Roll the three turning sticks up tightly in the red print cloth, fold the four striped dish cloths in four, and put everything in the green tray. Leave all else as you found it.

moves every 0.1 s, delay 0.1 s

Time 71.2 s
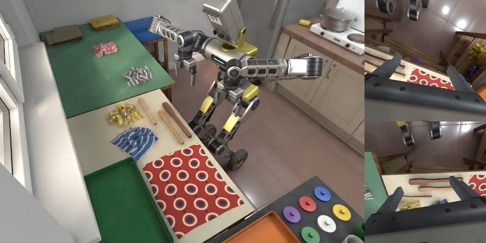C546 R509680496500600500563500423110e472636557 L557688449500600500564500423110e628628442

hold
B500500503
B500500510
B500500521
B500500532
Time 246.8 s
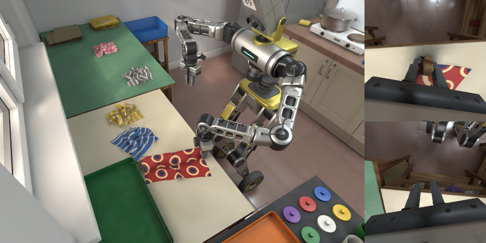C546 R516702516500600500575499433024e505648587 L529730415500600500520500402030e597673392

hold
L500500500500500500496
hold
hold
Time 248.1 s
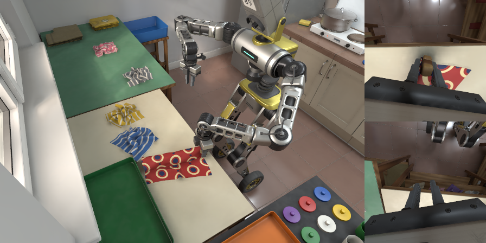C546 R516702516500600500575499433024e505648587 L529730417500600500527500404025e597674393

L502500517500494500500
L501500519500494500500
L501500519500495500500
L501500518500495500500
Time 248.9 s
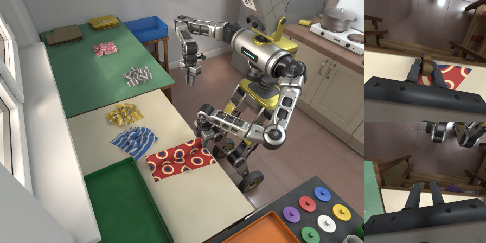C546 R516702516500600500575499433024e505648587 L530730431500600500543500410025e593678397

L501500506500495500500
L500500502
L500500501
L500500500
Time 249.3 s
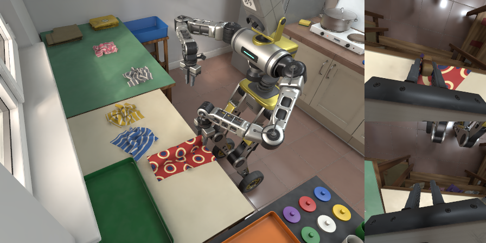C546 R516702516500600500575499433024e505648587 L530730434500600500548500412025e593679397

hold
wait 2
L500500500500499500490
hold
L500500500500500500525
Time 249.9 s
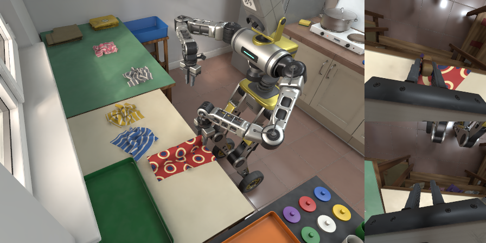C546 R516702516500600500575499433024e505648587 L530730434500600500548500412024e593679397

L500499500
hold
hold
L501491501500503500504
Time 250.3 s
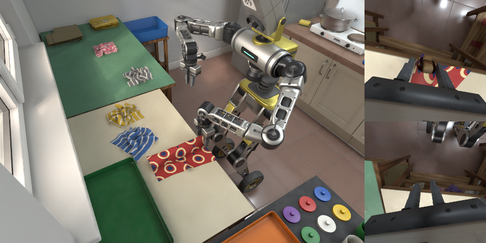C546 R516702516500600500575499433024e505648587 L530730434500600500548500412049e592679397

L501475501500509500500
L501464500500514500500
L502463500499516499500
L502471501498517499500
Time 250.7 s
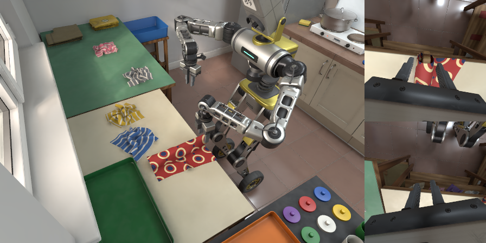C546 R516702516500600500575499433024e505648587 L531717434500600499532499405053e591673395

L501483501497518499500e493487498
L501493500496518499503e494490499
L501496500495518499500e494491500
L500496500494518499500e494485498
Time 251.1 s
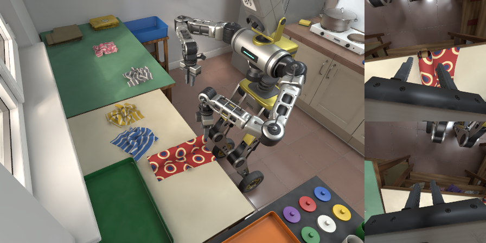C546 R516702516500600500575499433024e505648587 L531712434500600494506494400056e588669395

L500495500495518499500e494483498
L501495500495519499500
L501496501495519499500
L500497500495518500500
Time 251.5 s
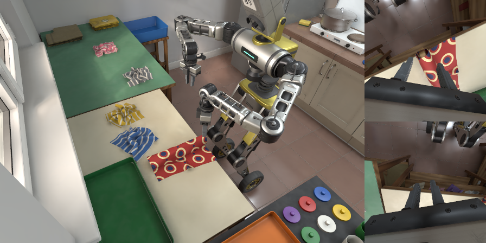C546 R516702516500600500575499433024e505648587 L532710434499599486478486404056e586663394

L500497500495518500500
L501496500495518499500
L501496500495518499500
L500497500495518499500
